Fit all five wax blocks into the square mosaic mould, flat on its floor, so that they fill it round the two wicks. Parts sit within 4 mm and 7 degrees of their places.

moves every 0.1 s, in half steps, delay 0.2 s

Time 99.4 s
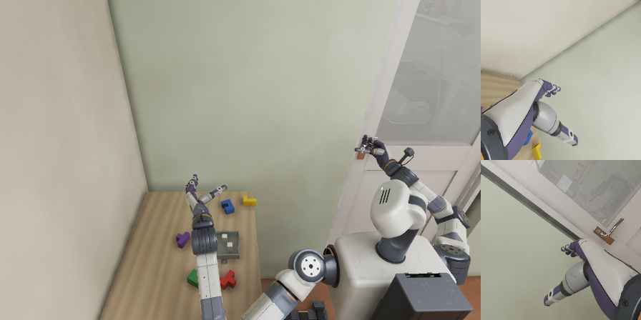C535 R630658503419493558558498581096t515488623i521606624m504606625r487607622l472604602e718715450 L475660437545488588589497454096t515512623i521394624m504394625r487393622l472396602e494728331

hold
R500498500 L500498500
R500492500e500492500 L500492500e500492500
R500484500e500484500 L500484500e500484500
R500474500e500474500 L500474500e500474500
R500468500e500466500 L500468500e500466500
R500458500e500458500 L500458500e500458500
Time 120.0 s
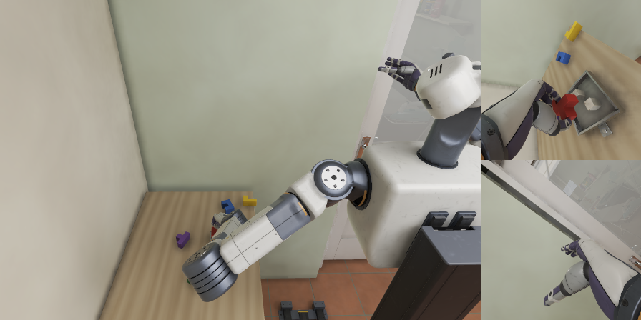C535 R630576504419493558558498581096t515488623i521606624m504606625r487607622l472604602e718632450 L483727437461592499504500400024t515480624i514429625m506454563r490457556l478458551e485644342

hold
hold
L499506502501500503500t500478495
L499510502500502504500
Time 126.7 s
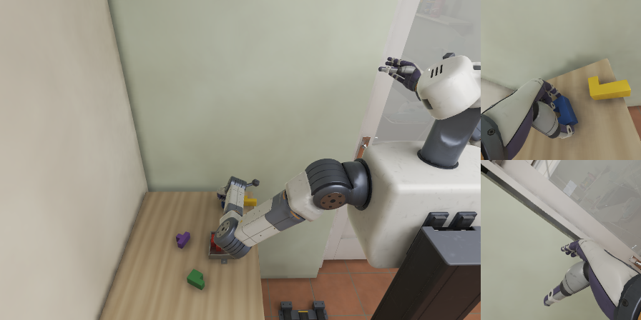C535 R630576503419493558558498581096t515488623i521606624m504606625r487607622l472604602e718632450 L491741496499600500541500409043t515493624i515414625m506457575r490460566l479461560e498677392

Lt501476497i502523497m500500497r500500497l501500497
Lm500500497r500500497l501499497
Li502522497m500500497r500500497l501499497
L500494500t501478497m500500497r500500497
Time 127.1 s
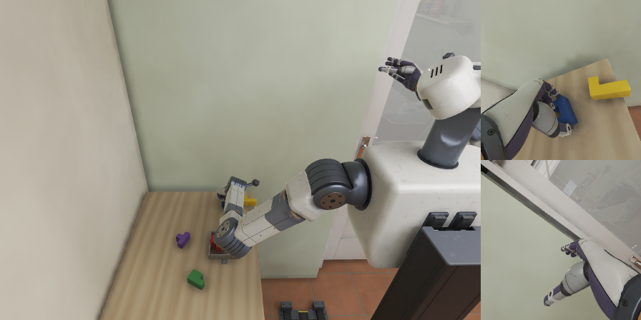C535 R630576503419493558558498581096t515488623i521606624m504606625r487607622l472604602e718632450 L491741496499600500541500409039t515490625i515416626m506457572r490460564l479461557e498677392

L500486500m500500497r500500497l500500498
L500474500
L498462499m500500497r500499497l500500498
L499450497500504500500
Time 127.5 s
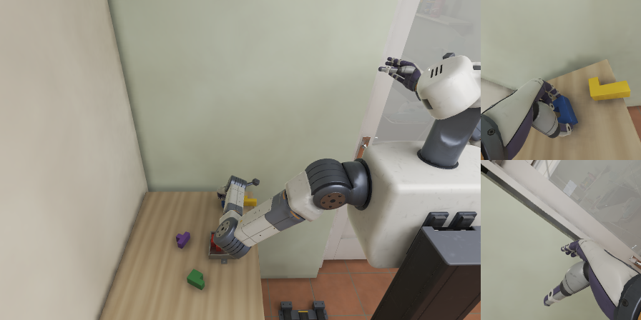C535 R630576504419493558558498581096t515488623i521606624m504606625r487607622l472604602e718632450 L491739496499600500541500409039t515490624i515416625m506456568r490460560l479460554e498676392

L498444492500508500500m500500497l500499498
L497448480500516500500t502478497r499499498
L495456468500524500500
L495466459501534498500m500499498r499499499l500499499
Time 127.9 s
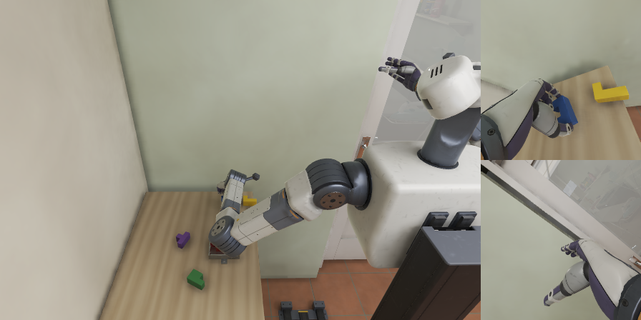C535 R630576504419493558558498581096t515488623i521606624m504606625r487607622l472604602e718632450 L491730495499600500538500408039t515490624i515416625m506456565r490459557l479459552e494673390

L494478452501540498500
L494488449500544500500
L492496448500544500500
L492498448500544500500
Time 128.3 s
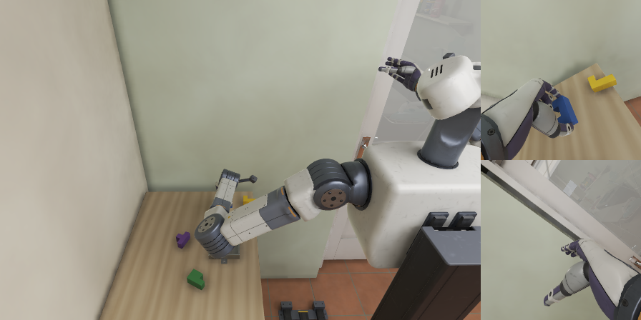C535 R630576503419493558558498581096t515488623i521606624m504606625r487607622l472604602e718632450 L490725487500600501517501401039t516490624i515416625m506456563r490458556l478458551e485664383

L493500446498546499500
L494500447498546499500
L493500446500546500500
L493502446501544498500
